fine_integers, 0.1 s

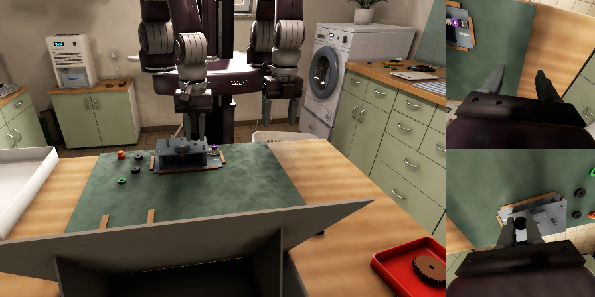R 382 -98 122, 0 -1 -100, -9 -100 1, 25. L 380 137 148, 0 0 -100, 0 100 0, 65. Base. Camera 1026 -135 444, -86 15 -49, 17 99 1
38244,-9836,12222,31291,-1488,-29,2466,38003,13661,14787,-47,-31397,38,6454,0,0,0

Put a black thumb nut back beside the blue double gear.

37326,-7459,11424,31402,-166,-78,0,38000,13652,14786,-47,-31401,55,6454,7,-1,0
